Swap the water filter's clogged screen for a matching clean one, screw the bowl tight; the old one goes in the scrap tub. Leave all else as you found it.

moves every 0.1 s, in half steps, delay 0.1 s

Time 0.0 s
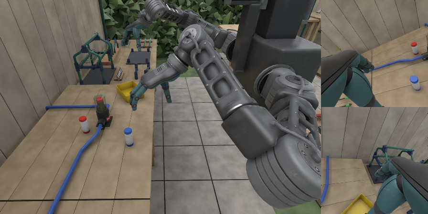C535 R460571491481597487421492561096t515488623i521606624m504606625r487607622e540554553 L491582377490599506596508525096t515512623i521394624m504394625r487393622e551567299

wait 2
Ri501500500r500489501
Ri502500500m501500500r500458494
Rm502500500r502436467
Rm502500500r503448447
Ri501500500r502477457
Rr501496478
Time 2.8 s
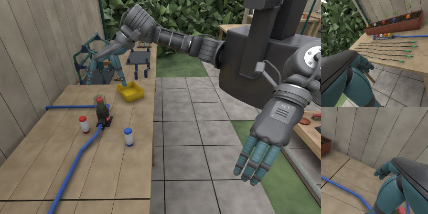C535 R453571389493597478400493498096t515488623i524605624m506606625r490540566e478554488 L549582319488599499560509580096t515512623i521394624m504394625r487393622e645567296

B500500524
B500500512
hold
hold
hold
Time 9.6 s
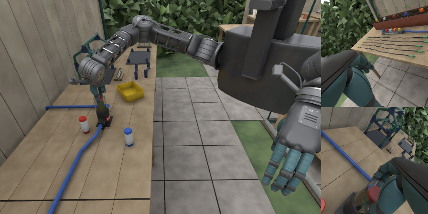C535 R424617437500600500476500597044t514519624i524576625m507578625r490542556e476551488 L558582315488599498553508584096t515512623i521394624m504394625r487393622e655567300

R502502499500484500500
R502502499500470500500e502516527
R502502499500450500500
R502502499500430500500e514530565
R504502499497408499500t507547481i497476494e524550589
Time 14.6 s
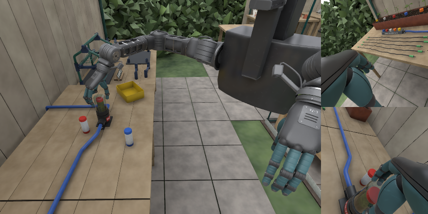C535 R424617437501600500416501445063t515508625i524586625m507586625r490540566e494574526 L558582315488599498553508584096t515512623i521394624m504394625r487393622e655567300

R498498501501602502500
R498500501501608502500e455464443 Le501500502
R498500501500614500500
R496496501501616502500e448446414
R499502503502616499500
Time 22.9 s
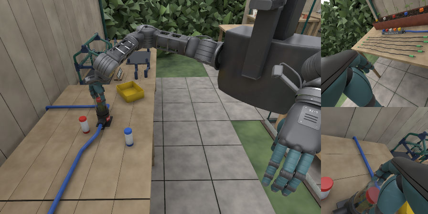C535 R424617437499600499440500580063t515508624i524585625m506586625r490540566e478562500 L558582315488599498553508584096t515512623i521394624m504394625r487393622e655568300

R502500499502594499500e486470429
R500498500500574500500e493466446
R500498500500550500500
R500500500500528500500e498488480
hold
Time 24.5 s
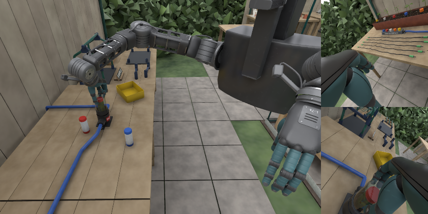C535 R425617437500600500504500600045t516518624i524577625m505578625r490540563e474556486 L558582315488599498553508584096t515512623i521394624m504394625r487393622e655567300

R499500503500410500500e518498564
R498500501500394500500t505547481r500500497
R500500500500386500500r500501497
R500500500500384500500
R500502500500386500500t504545482i498477494m499477492r500501497
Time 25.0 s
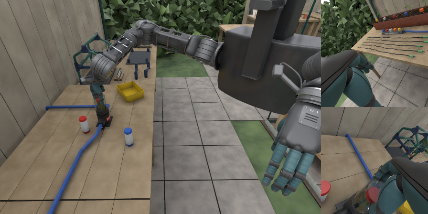C535 R424616437500600500433500574044t515517624i524576625m506577625r490541560e479558501 L558582315488599498553508584096t515512623i521394624m504394625r487393622e655567300

R498502501500386500500t504544484i498478495m499478493
R497502499500388500500t503542484r500501498
R497502499500390500500t503541486i498479496m500480494
R497502499497396499500t503540486i498480495r500501499
R498502501497402499500t503539487i498481496m501482494
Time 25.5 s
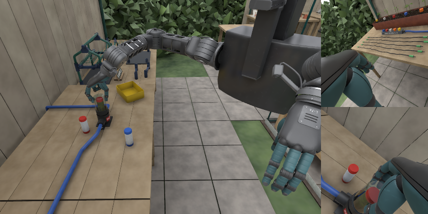C535 R425616437500600501401500483044t515517624i524576625m505577625r490542556e491572523 L558582315488599498553508584096t515512623i521394624m504394625r487393622e655567300

R497502499497406499500t503537488i497482496m501483495
R499502498500408500500t503536489i497483496
R499502498499408498500
R497502499499408498500t502537488
R497502499499408498500t502539487i498482496m500482495
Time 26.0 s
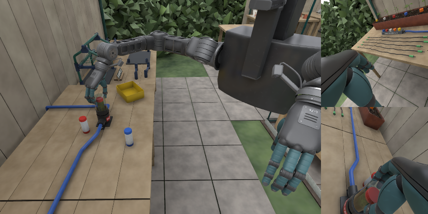C535 R425616437500600501448500415045t515516624i524576625m506577625r490543556e494576526 L558582315488599498553508584096t515512623i521394624m504394625r487393622e655567300

R498502501499406498500t502541486i498481495
R498502501499398498500t502544484i498479495m500480494
R497502499499392498500
R499502498501388497500
R499502498501386497500
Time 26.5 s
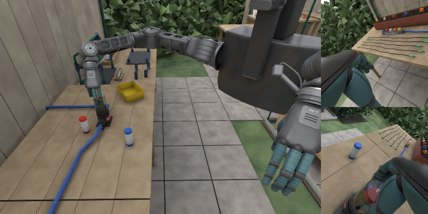C535 R425616437499600500533500405044t516517624i525576625m505577625r490543556e484567513 L558582315488599498553508584096t515512623i521394624m504394625r487393622e655567300

R499502498501384497500t502542485e452474381
R500500500501390497500
R500500500501408497500
R499500498501432497500
R499500498502456499500t503541486i497480495m501480494
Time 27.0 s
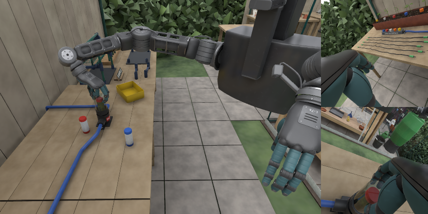C535 R425616437500600499598500478044t514517624i525576625m505577625r490543556e473563485 L558582315488599497553509584096t515512623i521394624m504394625r487393622e655567300

R499500498502476499500
R499500498500490500500
hold
hold
Rt501525494i498488498m500488497
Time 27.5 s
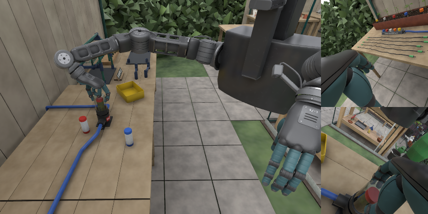C535 R425616437500600500600500494045t514517624i525576625m506577625r490543556e473563483 L558582315488599498553508584096t515512623i521394624m504394625r487393622e655567300

Rt500504500i500498500m500498500
R500500500500506500500t500498500i500502500m500502500
R500502500500514500500t500497500i500504500m500503500
R500502500500534500500t500491500i499508500m500507500r500499502
R500502500500558500500t501489500i499511500m500510500r500499505e507498542
R500500500501584502500t501493500i499505500m500505500r500499505
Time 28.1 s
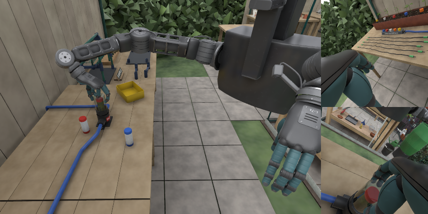C535 R425616437500600500597500477058t514510624i525583625m506583626r490542557e473563485 L558582315488599498553509584096t515512623i521394624m504394625r487393622e655567300

R500500500501604502500t501499500m500501500r500499505
R500502500500614500500r500499505
R502500499498616501500t500502500r500499505
R502500499498614501500
R500498500498610501500t500501500
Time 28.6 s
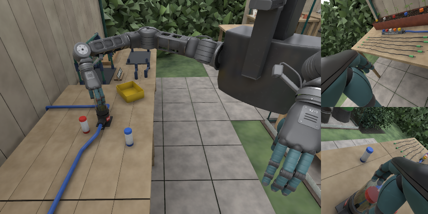C535 R424616437500600501528501404064t515507624i524586625m506586626r490540566e484568514 L558582315488599498553508584096t515512623i521394624m504394625r487393622e655567300

R499498498499604503500
R499498498499598503500
R499500498498592501500
R499500498498590501500
R500500500500590500500e515514514
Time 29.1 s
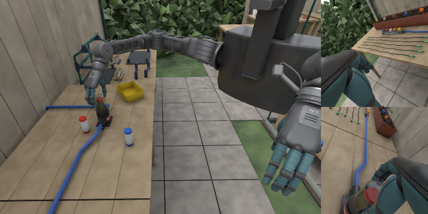C535 R424616437500600500452500412063t515508624i524586625m506586626r490540566e493574525 L558582315488599498553508584096t515512623i521394624m504394625r487393622e655567300

R500498500501590502500 Le503494501
R498498501501592502500
R497498499499596503500
R498502501500602500500
R498498501500608500500e452464442 Le501500502
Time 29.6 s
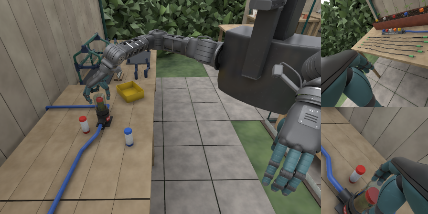C535 R424616437500600500401500486063t515508624i524586625m506586626r490540566e491573523 L558582315488599498553508584096t515512623i521394624m504394625r487393622e655567300

R498498501500614500500
R496496501501616502500e447448412
R501502502502616499500
R499496503503618501500
R500500500502618499500
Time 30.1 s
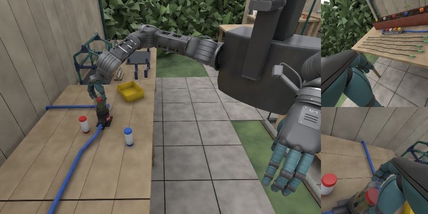C535 R424616437499600499429500570063t515508624i524586625m506586626r490540566e480564506 L558582315488599498553508584096t515512623i521394624m504394625r487393622e655567300

R500500500502612499500e472480410
R502500499502596499500e483474426
R501500502500578500500e489470440
R501500502500554500500e496476461
R500498500500532500500
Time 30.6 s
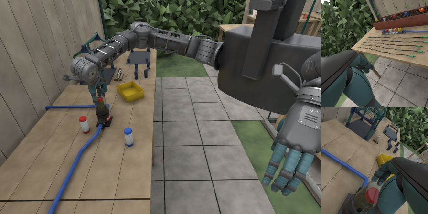C535 R424616437500600500507500600063t515508624i524586625m506586626r490540566e474557486 L558582315488599498553508584096t515512623i521394624m504394625r487393622e655567300

R500500500500514500500
hold
hold
Rt500502500i500497500m500497500
R501500497500498500500t500512500i500488500m500488500
Rt500512500i500488500m500488500
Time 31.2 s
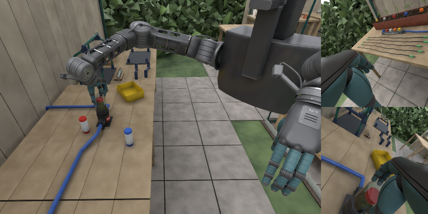C535 R424616437500600500516500599063t515508624i524585625m506586626r490540566e474556483 L558582315488599498553508584096t515512623i521394624m504394625r487393622e655567300

R500500500500496500500t500511500i500489500m500489500
R500500500500488500500t501511498i499496499m500495498r500500499
R499500498499476498500t502530493i498487497m499487495r500500497
R499500498499454498500t504546483i497479494m499479491e508490525
R498500501500432500500t504546482i498477494m499478491r500500497
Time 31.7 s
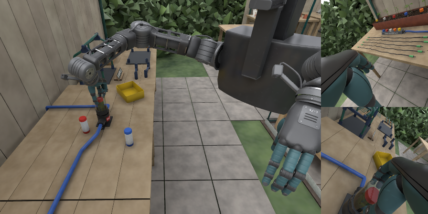C535 R425616437500600500507500600046t516516624i524577625m506577625r490541565e474556484 L558582315488599498553508584096t515512623i521394624m504394625r487393622e655567300

R498500501500410500500t504547481i498473493m500475491r500500497
R498500501500396500500
R500500500499388498500t505547481r500500497
R499500498499386498500t506547481i497475493r500501497
R499500498500384500500t506544483i497477494m499477492
